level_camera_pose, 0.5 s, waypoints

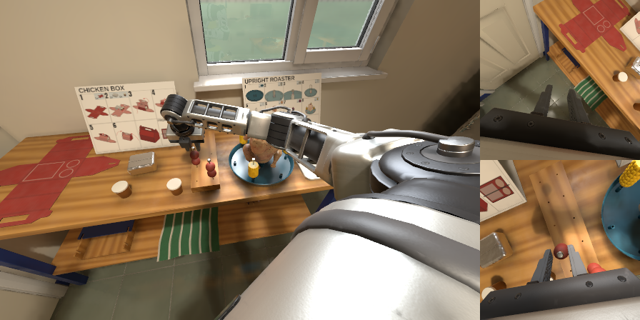R -178 410 477, -4 93 35, 100 3 4, 30. L -557 268 8, -37 86 34, 67 0 74, 30. Base. Head -40 45. Camera 552, 0 71 71, 100 0 0
R456603369496593535600503504030 L361567252463586534567500574030 B500500500 E500500

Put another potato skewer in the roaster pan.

R456603369496593536600503504000 L361567252463587534567500574030
